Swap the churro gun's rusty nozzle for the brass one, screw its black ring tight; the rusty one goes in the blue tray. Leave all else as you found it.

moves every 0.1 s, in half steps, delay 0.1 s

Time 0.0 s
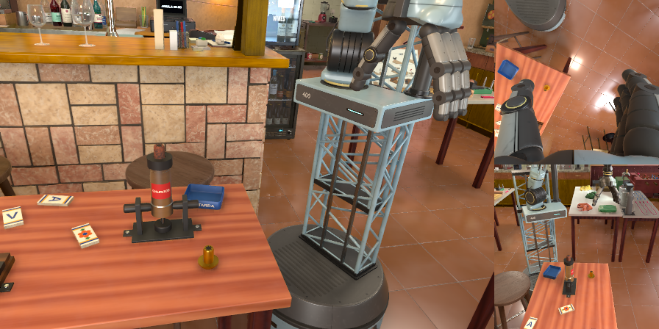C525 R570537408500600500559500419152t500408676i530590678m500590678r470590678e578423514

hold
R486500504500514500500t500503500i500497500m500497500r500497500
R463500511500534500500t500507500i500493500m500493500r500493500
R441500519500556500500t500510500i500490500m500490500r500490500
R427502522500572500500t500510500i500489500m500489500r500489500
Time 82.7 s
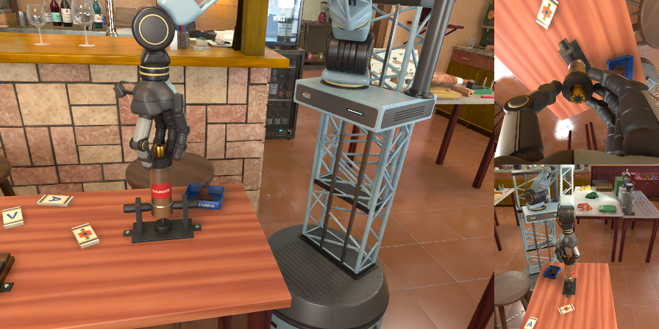C525 R454590442500600500538500593057t500461676i530528676m500541679r470529677e544455474

R500500500500476500500t500490500i500514502m500507500r500513501
R499500502500454500500t500495500i500511501m500503499r500510501
R501500503500428500500m500500499
R501500503500410500500i500503500m500498499
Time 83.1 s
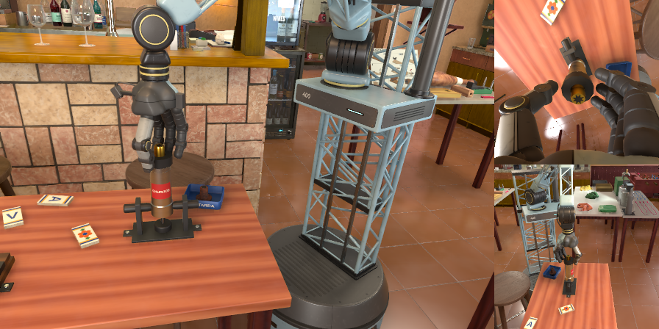C525 R454590442500600501522500598072t500453676i530542678m500548679r470542678e543454476

R502498501500402500500m500498500
R500498500500402500500r500501500
R502500501500402500500
R501500503498402499500m500499500
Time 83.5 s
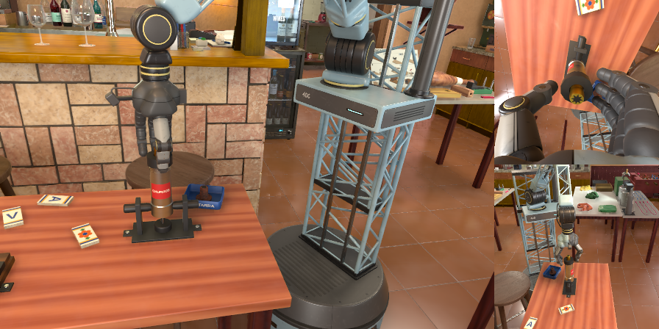C525 R454590442500600501455499589070t500453676i530544678m500546678r470544678e537451483

R499498502498402499500
R499498502500402500500
R500500500500402500500
R502500501500402500500
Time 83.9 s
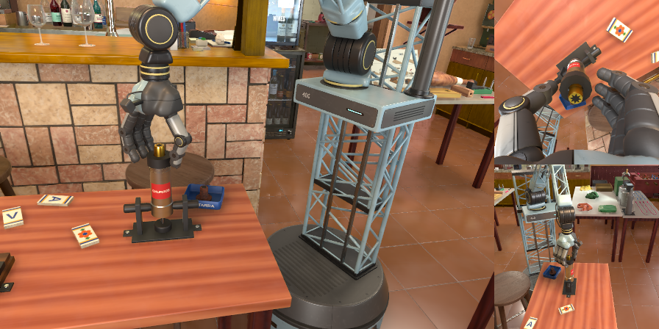C525 R454590443500600500408500538069t500453676i530544678m500545678r470544678e531449491

R500500500500402500500
R500500500500402500500
R500500500500402500500
R499498502500402500500
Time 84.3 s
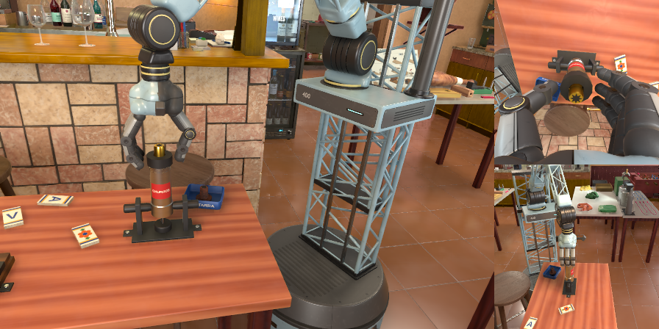C525 R454590442500600500405500468069t500453676i530544678m500545678r470544678e526448498

R500498500500400500500
R500500500500400500500
R500502500500402500500
R499500502500402500500
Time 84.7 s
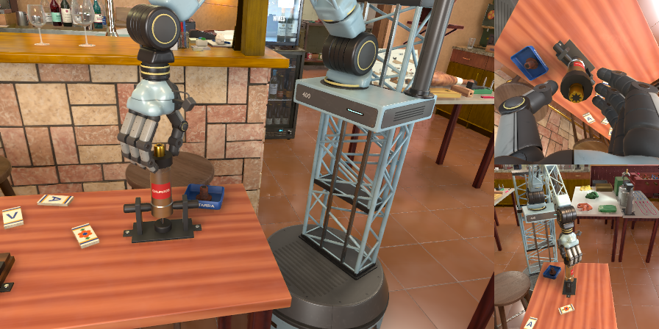C525 R454590442500600500451500413069t500453676i530544678m500545678r470544678e520448505

R502500501500402500500
R500500500500402500500
R500500500500402500500
R500500500500402500500
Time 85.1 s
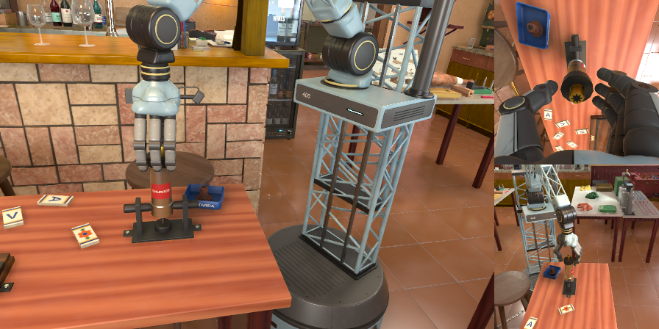C525 R455590442500600500520500402069t500453676i530544678m500545678r470544678e514449511

R502500501500402500500
R500500500500402500500
R497500501500402500500
R499500502500402500500
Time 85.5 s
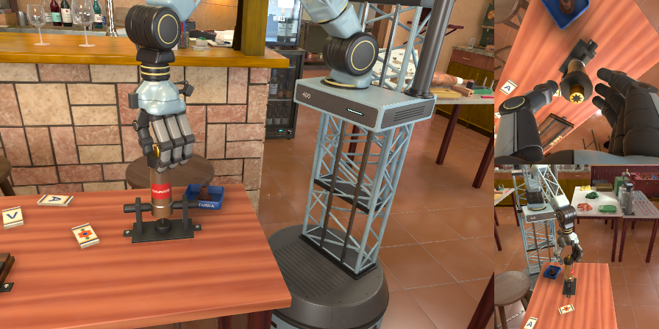C525 R455590442500600500579500439069t500453676i530544678m500545678r470544678e508451518

R500500500500402500500
R500500500500402500500
R498500499500402500500
R500500500500402500500
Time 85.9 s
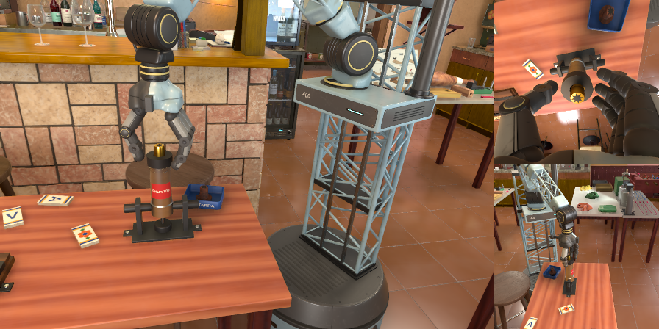C525 R454590442500600500600500507069t500453676i530544678m500545678r470544678e501454525

R500500500500402500500
R500500500500408500500
R500500500500442500500
R501500498500478500500
